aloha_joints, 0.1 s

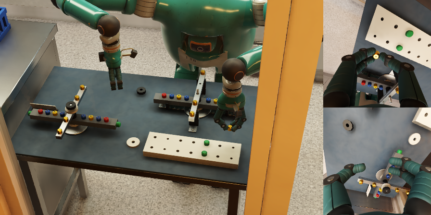R joints 133 89 -86 115 111 -92 35, 459 -263 152, 0 0 -100, 94 34 0, 47, tips 0 -33 129, 12 32 131, -12 31 131. L joints 133 61 -95 91 -71 82 -15, 561 148 97, 0 0 -100, 34 -94 0, 8, tips 0 13 145, 12 -11 146, -12 -13 146. Torso joints 340. Base. Camera 1830 212 1303, -73 -17 -66, -19 98 -4
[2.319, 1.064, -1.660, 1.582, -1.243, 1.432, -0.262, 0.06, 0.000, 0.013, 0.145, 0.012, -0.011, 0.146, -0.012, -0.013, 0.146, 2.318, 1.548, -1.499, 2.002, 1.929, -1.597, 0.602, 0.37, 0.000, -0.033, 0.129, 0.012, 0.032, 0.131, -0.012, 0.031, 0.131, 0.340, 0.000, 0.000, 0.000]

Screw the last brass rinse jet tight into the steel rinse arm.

[2.388, 1.076, -1.678, 1.721, -1.202, 1.419, 0.192, 0.00, 0.000, 0.004, 0.141, 0.012, -0.004, 0.143, -0.012, -0.006, 0.143, 2.313, 1.547, -1.501, 2.003, 1.927, -1.593, 0.602, 0.38, 0.000, -0.032, 0.129, 0.012, 0.032, 0.131, -0.012, 0.032, 0.131, 0.342, 0.000, 0.000, 0.000]
